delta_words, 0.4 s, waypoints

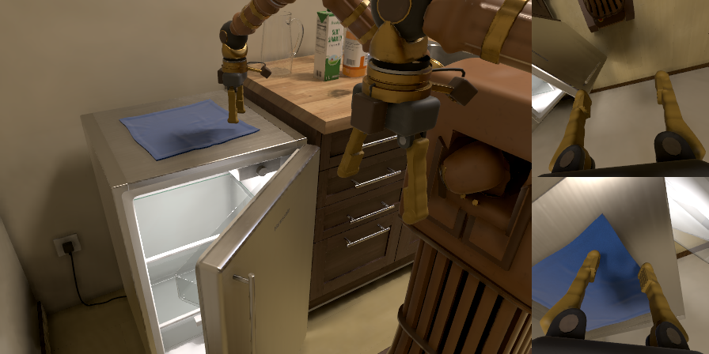R -84 421 1059, -1 100 -1, -19 -1 -98, 62. L 137 260 410, 0 100 0, 49 0 -87, 100. Camera 1343, 0 51 86, 100 0 0

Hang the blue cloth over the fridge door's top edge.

R right 2 down 16 away 45 tipaway 1 L right 0
